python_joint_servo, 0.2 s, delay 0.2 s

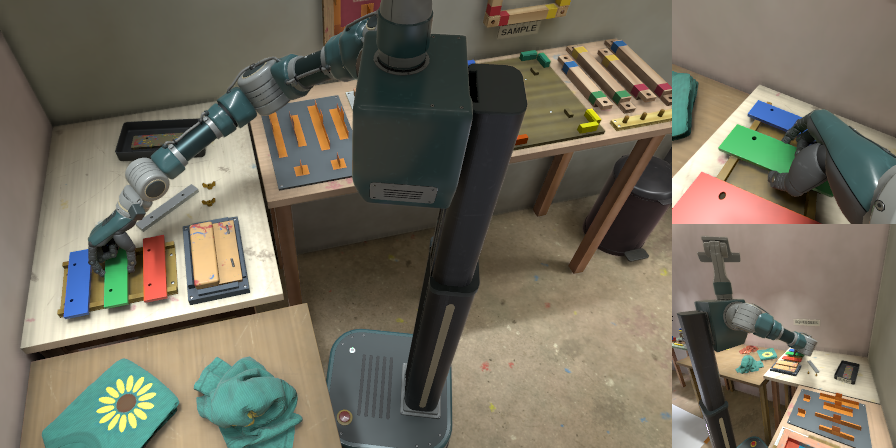R joints 56 18 -81 63 60 -28 33, 638 76 36, -7 38 -92, 93 35 7, 27, tips 15 17 124, 15 75 125, 7 43 65, -10 41 58, -21 40 53. Torso joints 835. Base. Camera 60 687 1005, 9 -63 -77, -99 -12 -1
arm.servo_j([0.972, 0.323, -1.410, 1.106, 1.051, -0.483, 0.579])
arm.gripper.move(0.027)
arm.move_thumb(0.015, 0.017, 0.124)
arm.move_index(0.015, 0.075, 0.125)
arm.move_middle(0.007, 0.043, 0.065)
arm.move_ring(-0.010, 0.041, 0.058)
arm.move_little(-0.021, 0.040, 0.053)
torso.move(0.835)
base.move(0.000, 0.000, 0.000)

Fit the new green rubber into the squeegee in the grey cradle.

arm.servo_j([0.981, 0.431, -1.370, 1.343, 0.924, -0.596, 0.738])
arm.gripper.move(0.012)
arm.move_thumb(0.016, 0.036, 0.120)
arm.move_index(0.017, 0.058, 0.122)
arm.move_middle(0.007, 0.044, 0.063)
arm.move_ring(-0.010, 0.042, 0.056)
arm.move_little(-0.021, 0.041, 0.051)
